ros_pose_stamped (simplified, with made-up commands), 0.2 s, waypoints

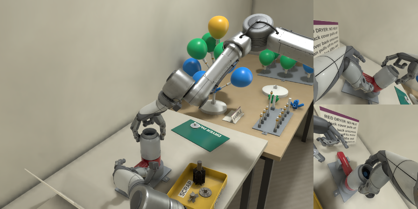R 689 59 167, -1 0 -100, 86 51 -1, 66, tips 12 10 134, 26 93 135, 7 92 135, -11 45 61. L 646 186 152, 32 -88 -34, -94 -34 0, 55, tips 11 -2 134, 16 -100 135, 6 -47 80, -11 -44 71. Base. Camera 157 702 735, 54 -70 -46, -80 -59 -4
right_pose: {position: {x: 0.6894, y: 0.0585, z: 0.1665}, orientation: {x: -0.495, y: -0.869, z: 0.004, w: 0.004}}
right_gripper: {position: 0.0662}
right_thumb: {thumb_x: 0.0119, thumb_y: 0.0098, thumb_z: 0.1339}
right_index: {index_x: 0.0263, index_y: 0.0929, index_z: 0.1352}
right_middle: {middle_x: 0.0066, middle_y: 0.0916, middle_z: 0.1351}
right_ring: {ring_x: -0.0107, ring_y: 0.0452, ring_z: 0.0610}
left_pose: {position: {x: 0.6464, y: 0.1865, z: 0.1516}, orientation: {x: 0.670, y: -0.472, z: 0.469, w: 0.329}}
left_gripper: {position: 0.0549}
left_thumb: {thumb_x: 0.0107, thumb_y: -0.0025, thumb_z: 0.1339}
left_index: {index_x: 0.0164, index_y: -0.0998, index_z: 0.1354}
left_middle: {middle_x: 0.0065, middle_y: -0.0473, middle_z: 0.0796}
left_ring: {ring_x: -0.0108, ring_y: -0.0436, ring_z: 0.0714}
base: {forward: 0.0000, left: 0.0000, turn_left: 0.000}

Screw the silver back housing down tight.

right_pose: {position: {x: 0.6899, y: 0.0613, z: 0.1665}, orientation: {x: -0.816, y: -0.578, z: 0.001, w: 0.000}}
right_gripper: {position: 0.0522}
right_thumb: {thumb_x: 0.0131, thumb_y: 0.0310, thumb_z: 0.1319}
right_index: {index_x: 0.0249, index_y: 0.0817, index_z: 0.1354}
right_middle: {middle_x: 0.0065, middle_y: 0.0812, middle_z: 0.1342}
right_ring: {ring_x: -0.0107, ring_y: 0.0463, ring_z: 0.0605}
left_pose: {position: {x: 0.6461, y: 0.1873, z: 0.1517}, orientation: {x: 0.671, y: -0.473, z: 0.467, w: 0.327}}
left_gripper: {position: 0.0551}
left_thumb: {thumb_x: 0.0107, thumb_y: -0.0021, thumb_z: 0.1339}
left_index: {index_x: 0.0163, index_y: -0.1001, index_z: 0.1355}
left_middle: {middle_x: 0.0063, middle_y: -0.0475, middle_z: 0.0789}
left_ring: {ring_x: -0.0107, ring_y: -0.0437, ring_z: 0.0706}
